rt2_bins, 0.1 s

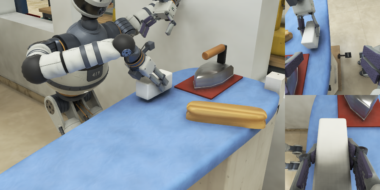R 461 -49 43, 0 67 -75, 100 0 -1, 58. L 326 112 154, 13 -74 -66, -98 -1 -19, 120. Camera 1119 -880 514, -59 68 -44, 76 65 -1

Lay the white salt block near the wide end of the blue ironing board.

0 128 128 124 127 128 128 68 128 128 128 128 128 128 0
